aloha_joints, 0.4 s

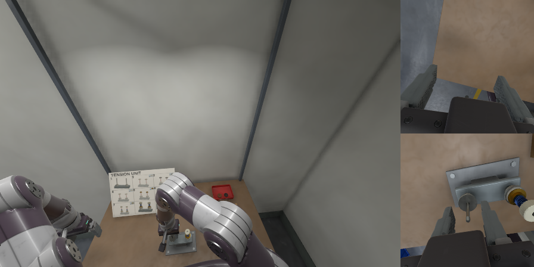R joints -42 46 31 89 1 14 49, 339 65 121, 0 0 -100, -13 -99 0, 44. L joints 37 45 -2 110 0 26 -37, 381 429 237, 0 0 -100, 0 -100 0, 94. Torso joints 884. Base. Camera 30 -17 959, 81 -19 -56, -23 -97 0
[0.643, 0.792, -0.030, 1.923, 0.000, 0.458, -0.643, 1.00, -0.737, 0.795, 0.549, 1.557, 0.017, 0.238, 0.847, 0.47, 0.884, 0.000, 0.000, 0.000]

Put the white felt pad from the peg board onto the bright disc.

[0.641, 0.792, -0.030, 1.922, -0.001, 0.459, -0.640, 1.00, -0.611, 0.631, 0.545, 1.681, -0.003, 0.290, 0.741, 0.47, 0.884, 0.000, 0.000, 0.000]
